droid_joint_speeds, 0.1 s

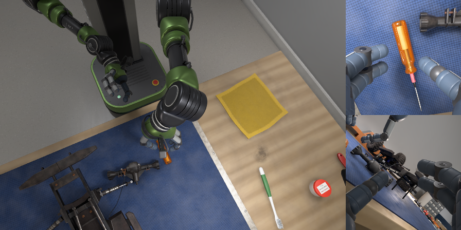R joints -25 -28 120 -43 -22 76, 496 -145 67, 92 -18 34, -39 -47 79, 34, tips 0 -26 146, 12 25 146, -12 25 146. L joints -22 53 55 34 -95 94, 715 -88 68, 21 3 -98, -35 -93 -11, 36, tips 0 27 145, 12 -26 147, -12 -26 147. Torso joints 546. Camera 847 -165 722, -30 21 -93, 44 90 6

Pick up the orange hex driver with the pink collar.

[0.00, 0.00, 0.00, 0.00, 0.00, 0.00, 0.73, 0.000, 0.000, 0.000, 0.000, 0.000, 0.000, 0.000, 0.000, 0.000, 0.03, 0.16, -0.39, 0.05, 0.29, 0.62, 0.72, 0.000, 0.000, 0.000, 0.000, 0.000, 0.000, 0.000, 0.000, 0.000, 0.000]
